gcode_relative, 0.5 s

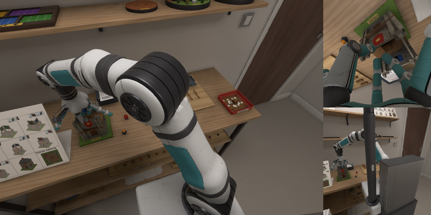R 513 372 176, 8 -2 -100, 100 2 8, 20, tips 0 -18 146, 112 -36 129, 11 15 146, -11 15 147, -111 -36 131. Base. Head -18 49. Camera 16 166 716, 62 -20 -76, -30 -95 0

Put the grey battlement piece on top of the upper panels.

G91 G1 X27.8 Y-87.1 Z19.9 A0.0 B0.0 C0.0 S42.5
M100 (thumb) 0.0 -8.0 0.0
M100 (middle) 4.7 7.4 -0.1
M100 (ring) -4.8 6.7 -0.2
